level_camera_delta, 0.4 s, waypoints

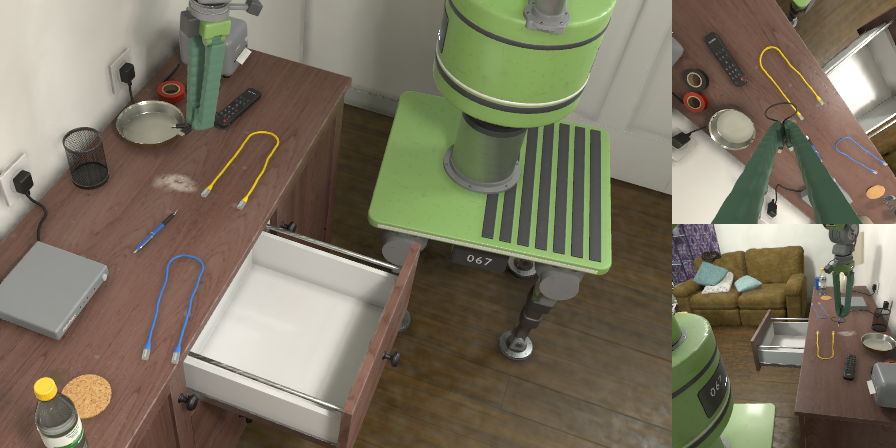R -192 978 1157, -12 99 -9, 60 0 -80, 0. Camera 1336, 5 74 67, 100 -7 0

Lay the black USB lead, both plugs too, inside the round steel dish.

R405511575499518503499
